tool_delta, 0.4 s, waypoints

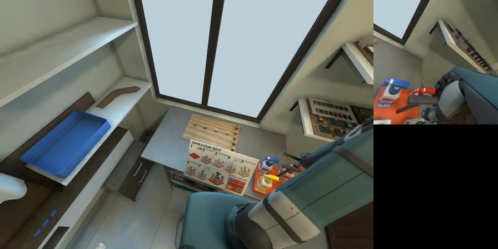R 583 721 285, 3 100 -4, 79 0 61, 38, tips 15 11 124, 15 84 125, 7 44 74. Base. Camera 1028, 0 79 61, 100 0 0

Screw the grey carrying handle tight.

R499483461500500499501t500499500i500501500m500500499 B500500500
